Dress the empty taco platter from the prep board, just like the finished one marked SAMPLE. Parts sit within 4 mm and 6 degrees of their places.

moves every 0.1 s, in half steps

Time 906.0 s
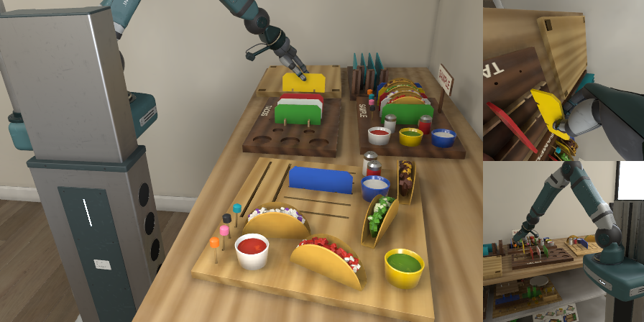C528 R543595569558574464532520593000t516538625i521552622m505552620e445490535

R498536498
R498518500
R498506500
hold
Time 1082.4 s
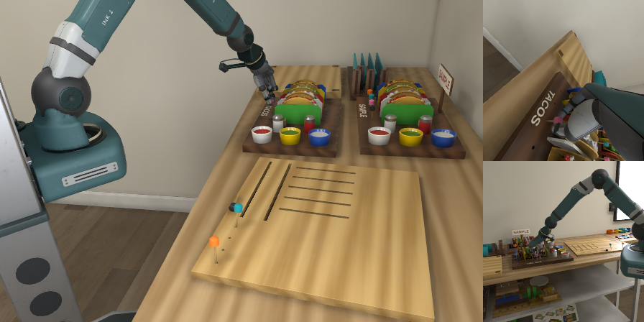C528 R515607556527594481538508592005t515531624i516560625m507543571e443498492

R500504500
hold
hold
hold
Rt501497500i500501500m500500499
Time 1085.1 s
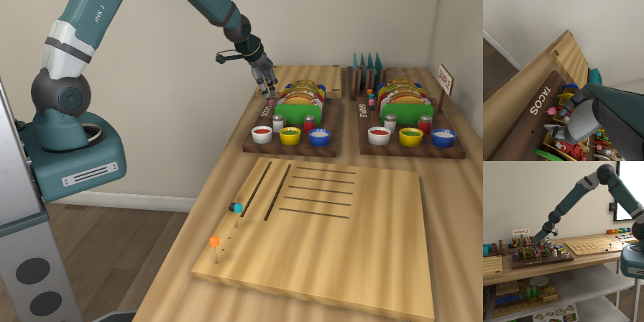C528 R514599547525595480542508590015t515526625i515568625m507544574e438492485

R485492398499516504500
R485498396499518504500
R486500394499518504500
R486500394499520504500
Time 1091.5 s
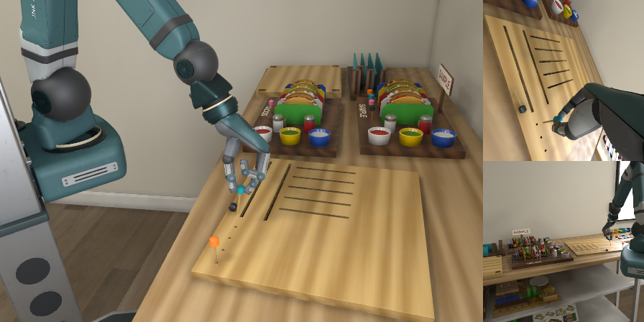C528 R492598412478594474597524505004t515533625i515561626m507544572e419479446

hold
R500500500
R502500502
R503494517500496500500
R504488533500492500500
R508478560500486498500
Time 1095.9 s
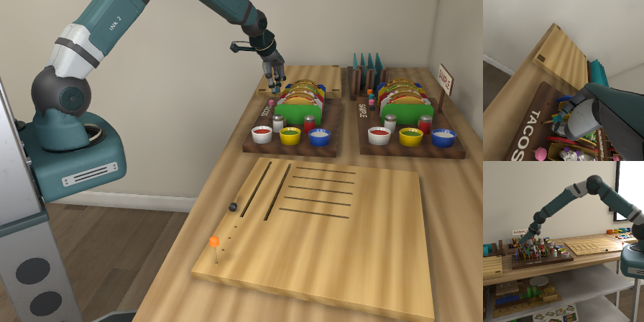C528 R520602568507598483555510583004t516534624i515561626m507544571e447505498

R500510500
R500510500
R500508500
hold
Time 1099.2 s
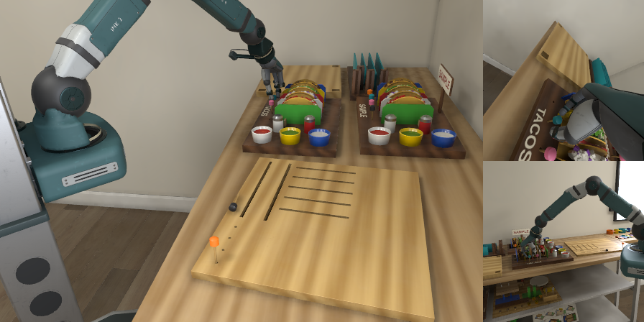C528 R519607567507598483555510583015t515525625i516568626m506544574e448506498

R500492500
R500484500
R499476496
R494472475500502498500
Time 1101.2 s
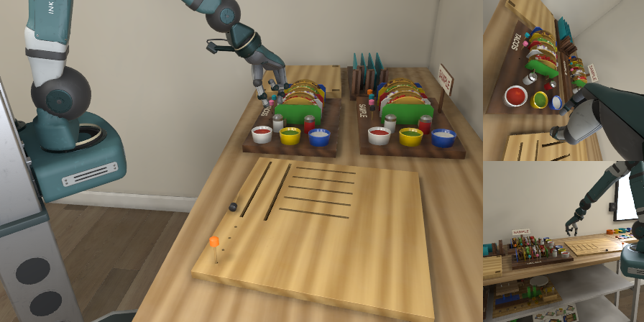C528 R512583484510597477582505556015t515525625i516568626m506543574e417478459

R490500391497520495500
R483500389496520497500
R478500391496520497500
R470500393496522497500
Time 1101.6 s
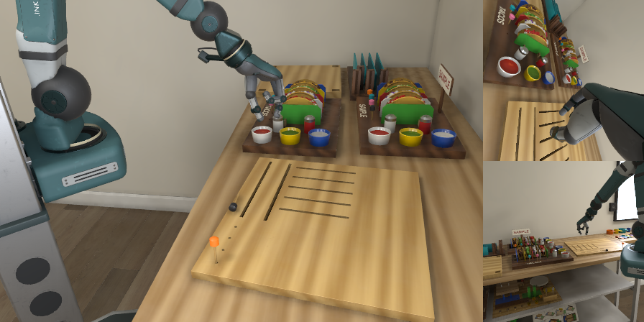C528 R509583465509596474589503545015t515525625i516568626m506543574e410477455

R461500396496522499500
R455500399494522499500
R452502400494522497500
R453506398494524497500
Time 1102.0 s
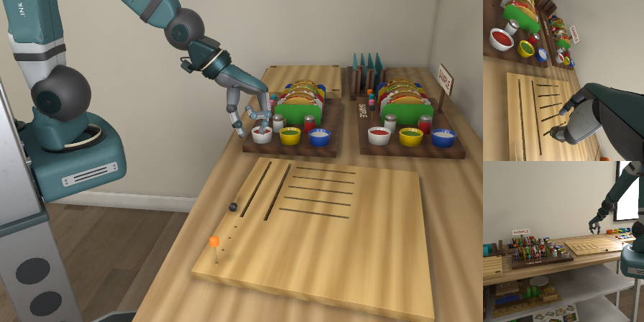C528 R498583441506595470596502527015t515525625i516568626m506543574e400476454

R455510399494524499500
R459516398494526499500
R463522396494528499500
R467528397494526501500
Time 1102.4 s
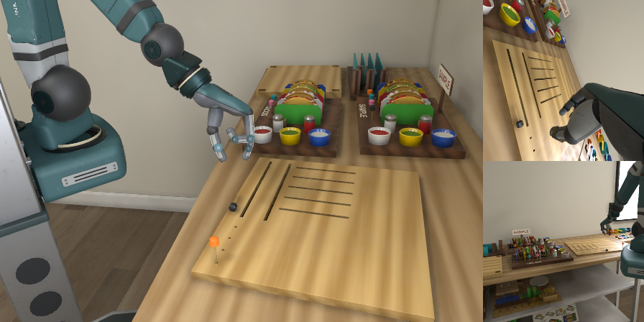C528 R489587421501594466600501508015t515525625i516568626m506543574e398476455

R471532396494526501500
R475538396494526499500
R477540399494524499500
R480540403496522501500
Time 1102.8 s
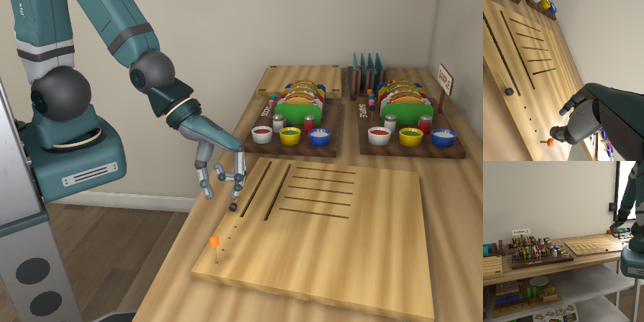C528 R484595400495593464599501489015t515525625i516568626m506543574e408477449

R481538409496518501500
R486528431496514499500
R490518454496510499500
R494508475
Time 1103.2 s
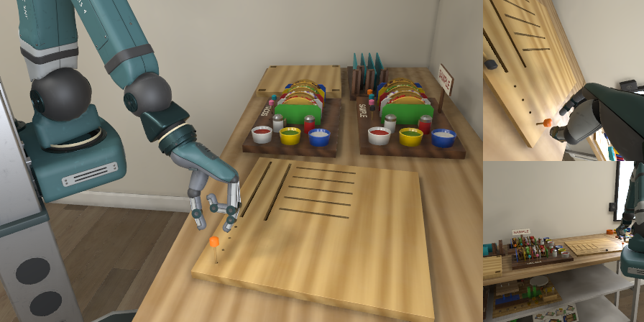C528 R481601388492592463598501480015t515525625i516568626m506543574e416479442

hold
hold
hold
R498502500498496502500
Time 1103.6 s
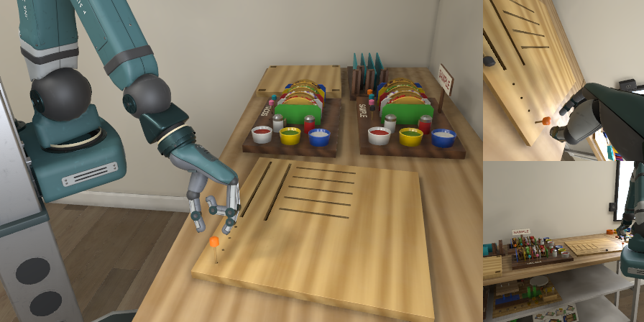C528 R481601387491592462598501480015t515525625i516568626m506543574e417479441

R500502502495494503500
R499502504495492505500
R499502506495490505500
R499502506493490505500
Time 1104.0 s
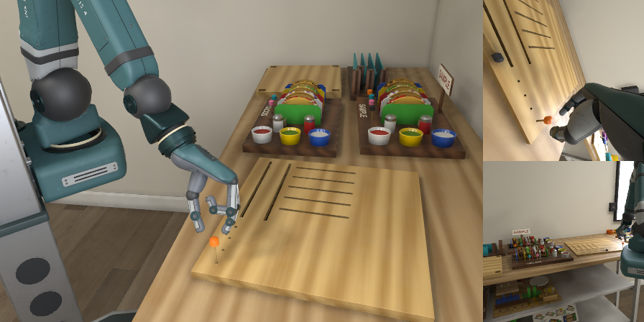C528 R481601387491591459599503486015t515525625i516568626m506543574e417479441

R499500506493490505500
R499500504495490505500
R499502504495492503500
R500508502498496502500
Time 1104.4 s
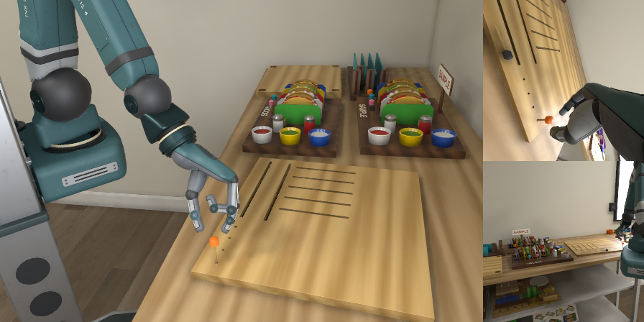C528 R480601388491588454600506493015t515525625i516568626m506543574e417479441

R500516498
R501522496
R501524496
R500520498
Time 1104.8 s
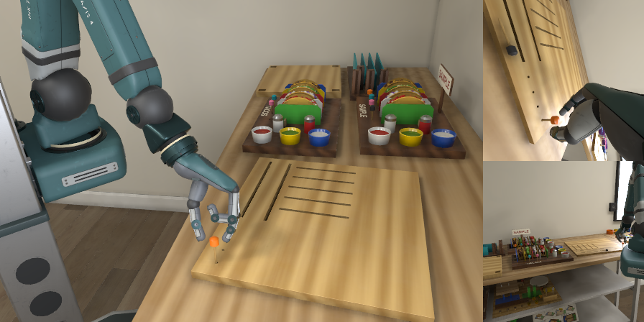C528 R480606388491588454600507493015t515525625i516568626m506543574e421480438

R500514498
R500508500
hold
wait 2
Rt500506500i500495500
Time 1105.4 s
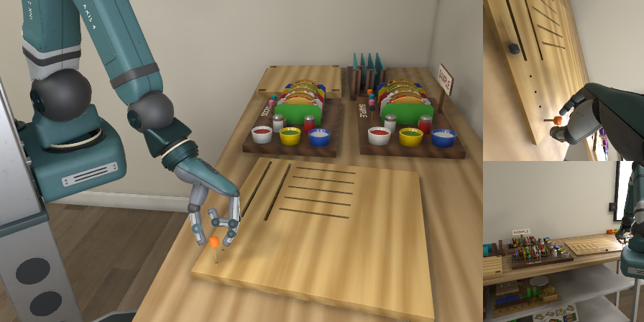C528 R481608388491588454600507493015t515525625i516568626m506543574e422481437

hold
Rt500506500i500494500
Rt500505500i500494500
Rt500505500i500494500
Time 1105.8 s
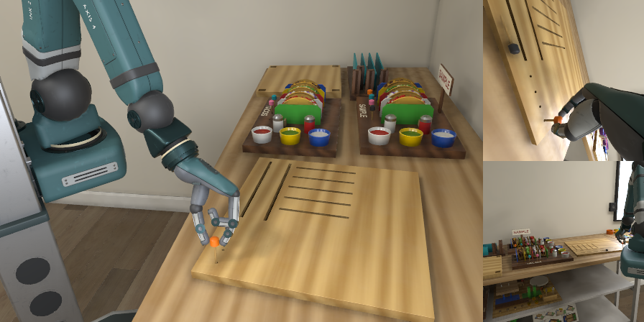C528 R481608388491588454600507493006t515532625i516562626m506543574e422481437

Rt500503500i500498500
Rt500503499i500496499m500500499
Rm500500497
R500498500
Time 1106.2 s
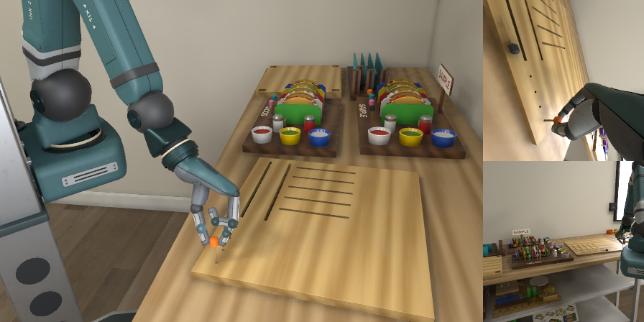C528 R481608388491588454600507493004t515532625i515560626m506544573e422481437

R500494500m500500497
R500486502
R500480502
R499474504
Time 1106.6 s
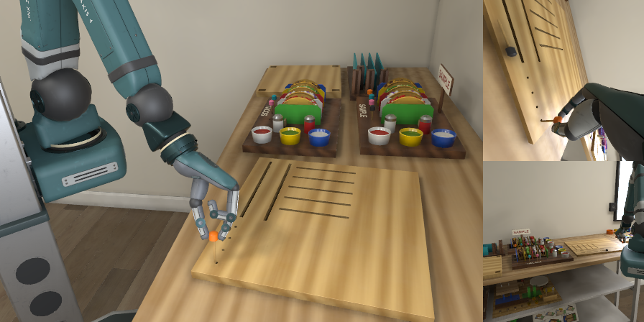C528 R481604388491588454600507493005t515532625i515560626m506544571e420480439

R499468504
R499470504
R500476502
R500484502
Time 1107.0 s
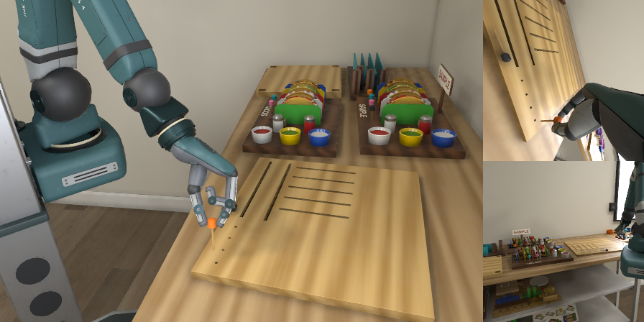C528 R480599389491588454600506494005t515532625i515560626m506544571e414478443

hold
hold
hold
R504492515500496500500
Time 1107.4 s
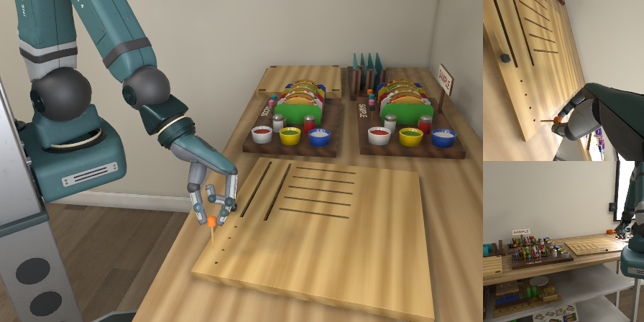C528 R480598389491588454600506494005t515532625i515560626m506544571e414478444

R509484532500492500500
R513472557502486500500
R515462578502480500500
R517456588502478500500
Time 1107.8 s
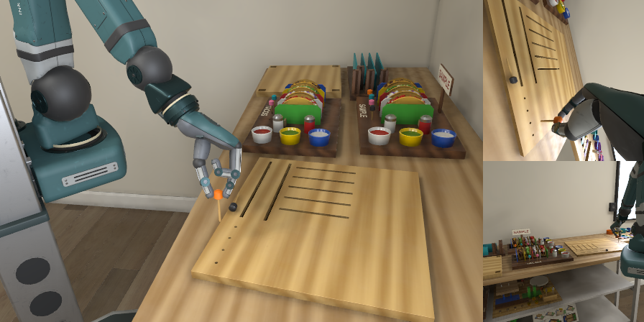C528 R483592400496588454600507504005t515532625i515560626m506544571e406477451

R520454595504476501500
R523456601504474501500
R523460603504472501500
R522464605504470501500
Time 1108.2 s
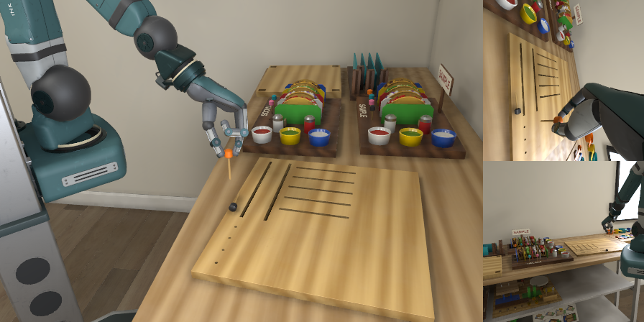C528 R488582423506589456596507526005t515532625i515560626m506544571e393477457

R522470607504470501500
R524478610504470503500
R523484614504468503500
R525490614504470501500
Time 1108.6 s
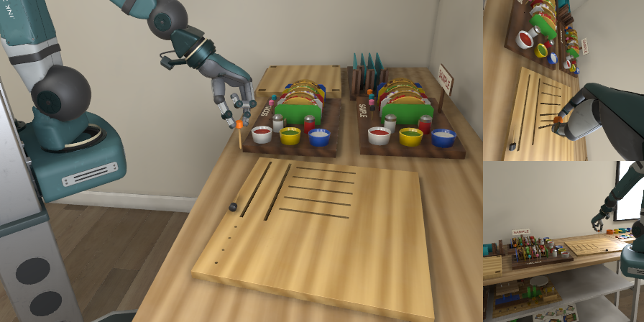C528 R493577446514590459588508548005t515532625i515560626m506544571e389477455

R523496614504470501500
R523500616504470503500
R523500616504472503500
R523500616504474503500
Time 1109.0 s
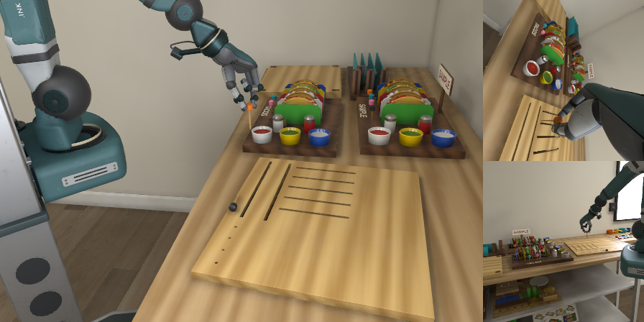C528 R498577469521591465575508565005t515532625i515560626m506544571e395476453

R521500615504474503500
R521502615504476501500
R521502615504478501500
R521500615504478503500
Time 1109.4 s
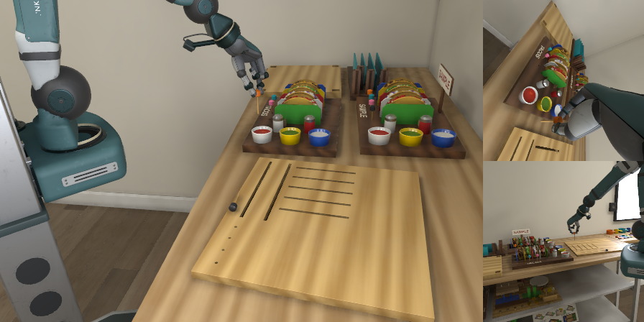C528 R503577490525592470564508576005t515532625i515560626m506544571e405476456

R521500613502480502500
R521500613502482502500
R521502615502482502500
R521502613502484502500
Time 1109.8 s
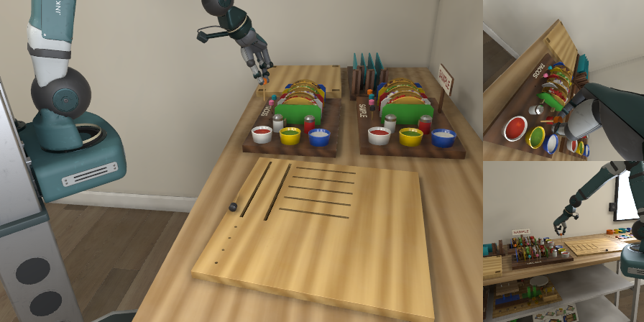C528 R509577516526593474551509585005t515532625i515560626m506544571e417478463

R521500613504486503500
R519500613504486503500
R519500611502486500500
R521502611502488500500
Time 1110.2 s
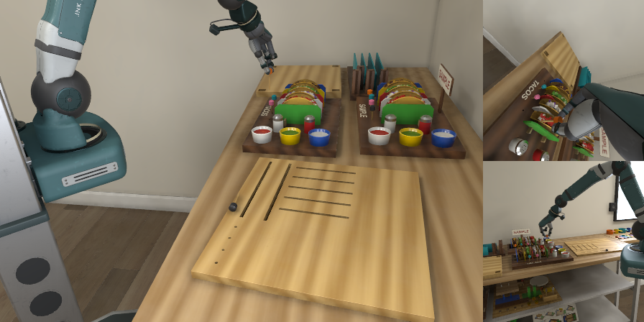C528 R514577540527594478542509590005t515532625i515560626m506544571e427483474

R521502611502490502500
R522502609502490502500
R522504607502492502500
R520514607502492502500
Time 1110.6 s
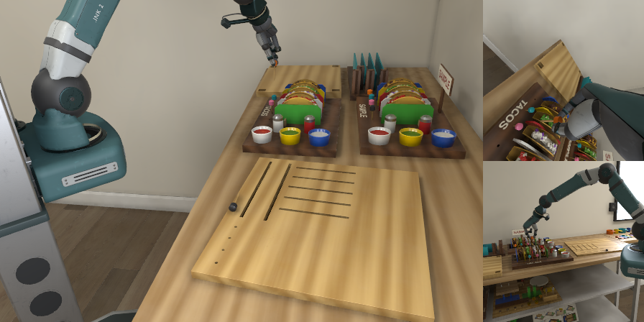C528 R519577560526594480536510593005t515532625i515560626m506544571e437492487

R519532601502492500500
R516558584502494500500
R511576563502496500500
R508580536
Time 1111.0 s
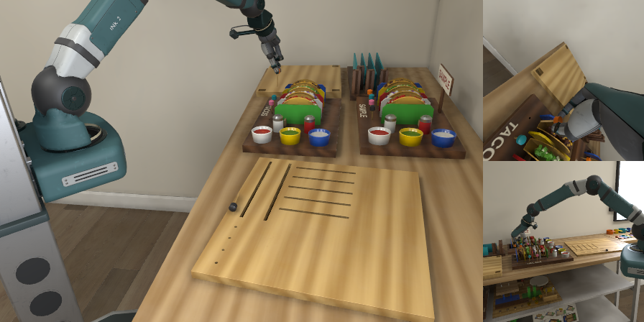C528 R523591580526595481532510594004t515532625i515560626m506544571e445505500

R504572515
R499552504
R498532502
R498516500500500500500
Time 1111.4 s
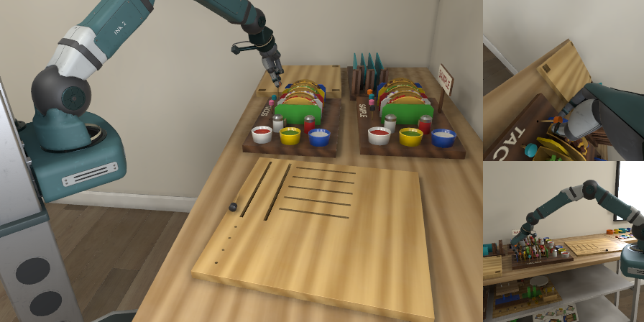C528 R523601581526595482532510594005t515532625i515560626m506544571e448511504

hold
hold
hold
R502504500
R502510500502502500500
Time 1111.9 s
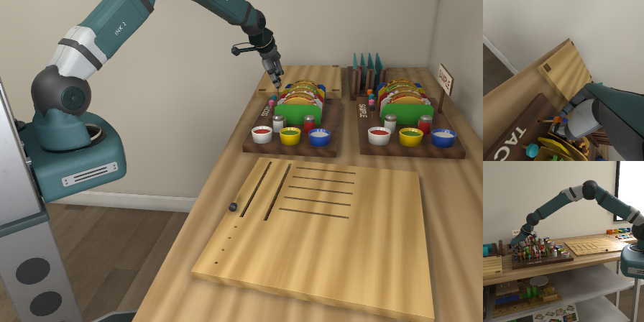C528 R523602581526595482532509594005t515532625i515560626m506544571e448511504

R502512500
R500510498
R500508498
R500508500
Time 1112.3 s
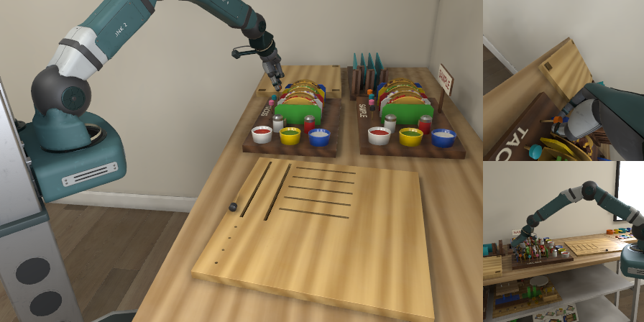C528 R523604581526595482533509594005t515532625i515560626m506544571e449512504

hold
hold
hold
R494504497
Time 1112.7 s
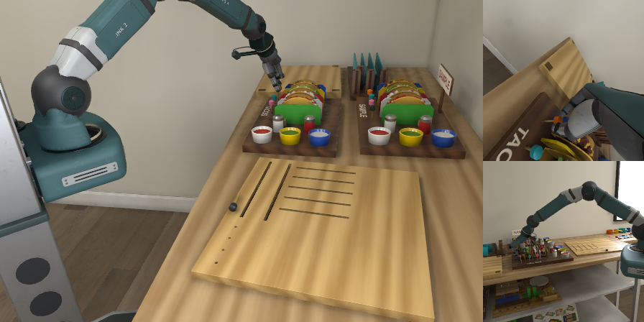C528 R523604581526595482533509594004t515532625i515560626m506544571e449512504

R491508494
R493508495
R496508497
R498510500
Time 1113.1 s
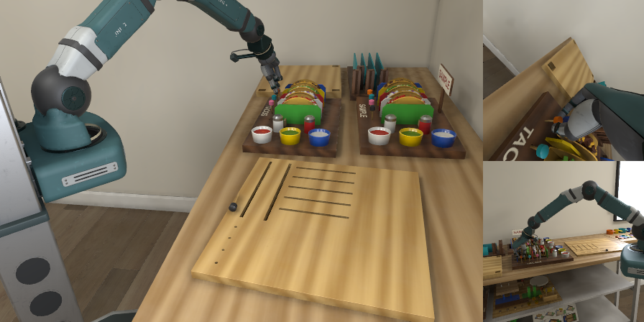C528 R521606580526595482533509594005t515532625i515560626m506544571e448512504

R500508500
R500504498
hold
hold
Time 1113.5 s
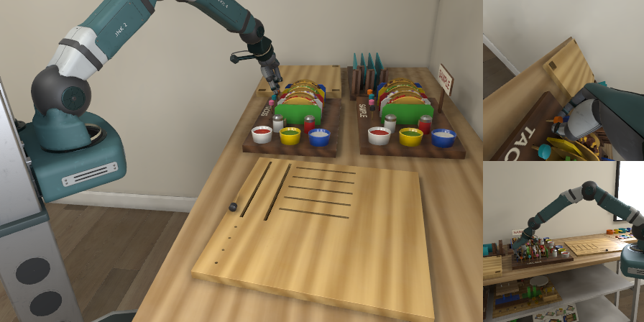C528 R521607580526595482533509594005t515532625i515560626m506544571e448512504

hold
Rt501498500i500501500
hold
Rt501497500
Rt500497500i500501500
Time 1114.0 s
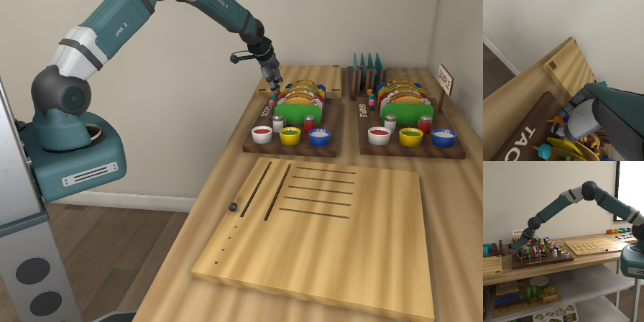C528 R521607580526595482533509594007t516530625i515561626m506544571e448512504

hold
Rt499497500
hold
Rt499497500i500501500
hold
Rt499497500
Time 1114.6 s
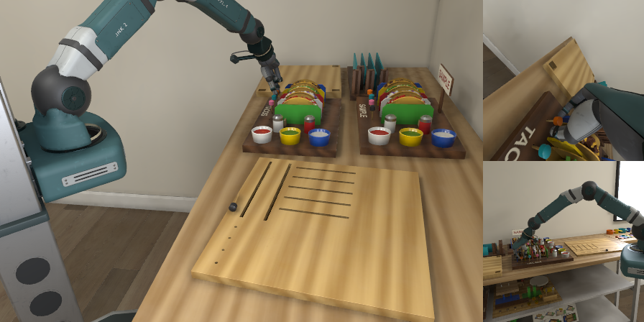C528 R521607580526595482533509594013t515525625i516562626m506544571e448512504

hold
Rt499498500i500501500
Rt501502500i500506500m500499503
hold
Rm500500502
